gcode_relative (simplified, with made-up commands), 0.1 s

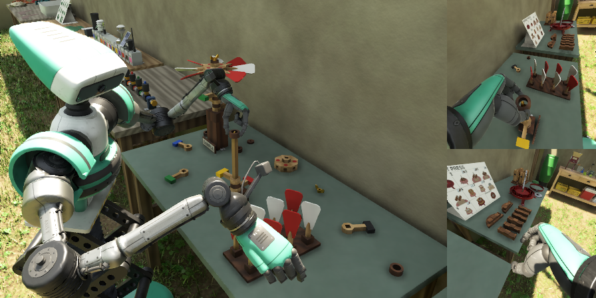R 608 -417 1044, 32 26 -91, 64 -77 0, 32, tips 15 14 124, 16 79 126, 6 43 74, -10 40 66, -21 39 60. L 492 216 1036, -13 -48 -87, -97 25 1, 20, tips 14 -22 124, 15 -69 125, 6 -45 63, -10 -43 56, -22 -41 51. Base. Camera 518 -984 1629, -5 88 -48, 100 4 -3

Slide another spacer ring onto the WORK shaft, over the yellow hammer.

T1 G91 G1 X0.0 Y0.0 Z0.0 A0.0 B0.0 C0.0 S32.2
T2 G91 G1 X-0.1 Y-0.4 Z-11.6 A0.0 B0.0 C0.0 S4.9
